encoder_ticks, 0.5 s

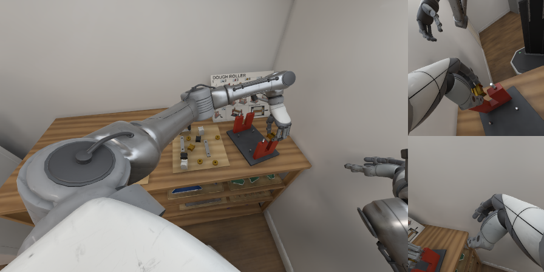R joints 27 35 -30 140 6 -101 111, 588 -188 307, 50 50 -70, 70 -71 -1, 50, tips 13 18 134, 25 84 135, 6 84 136, -11 84 132. L joints 68 28 -49 64 102 -90 -78, 693 71 180, 2 -2 -100, 53 85 -1, 24, tips 15 -31 134, 24 -71 135, 6 -71 135, -12 -69 131. Torso joints 851. Base. Head 36 47. Camera 122 45 689, 55 40 -73, 59 -81 0
2352,2450,1705,3645,2115,896,3310,50,13,18,134,25,84,135,6,84,136,-11,84,132,2821,2367,1492,2772,3212,1023,1156,24,15,-31,134,24,-71,135,6,-71,135,-12,-69,131,851,0,0,2048,2459,2582

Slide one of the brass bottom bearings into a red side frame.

2352,2450,1705,3646,2115,897,3310,50,13,18,134,25,83,136,6,84,136,-11,84,132,2808,2365,1489,2775,3198,1039,1149,9,15,-53,127,24,-59,132,7,-66,132,-12,-65,130,851,0,0,2048,2457,2582
